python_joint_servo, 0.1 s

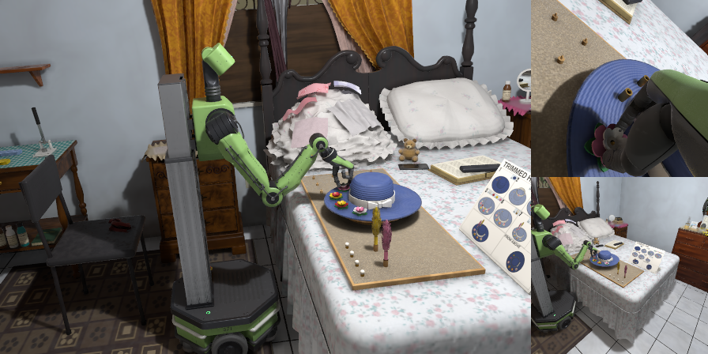R joints 25 0 115 -103 -4, 551 -160 110, 0 -4 -100, 100 5 0, 12, tips 16 27 125, 15 65 125, 7 44 67, -10 41 59. Torso joints 534. Base. Camera 60 -1944 872, 9 93 -36, 99 -12 -7
arm.servo_j([0.443, 0.006, 2.001, -1.795, -0.064])
arm.gripper.move(0.012)
arm.move_thumb(0.016, 0.027, 0.125)
arm.move_index(0.015, 0.065, 0.125)
arm.move_middle(0.007, 0.044, 0.067)
arm.move_ring(-0.010, 0.041, 0.059)
torso.move(0.534)
base.move(0.000, 0.000, 0.000)

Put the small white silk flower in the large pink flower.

arm.servo_j([0.441, 0.007, 2.000, -1.793, -0.064])
arm.gripper.move(0.000)
arm.move_thumb(0.016, 0.032, 0.123)
arm.move_index(0.015, 0.061, 0.124)
arm.move_middle(0.007, 0.043, 0.067)
base.move(0.000, 0.000, 0.001)
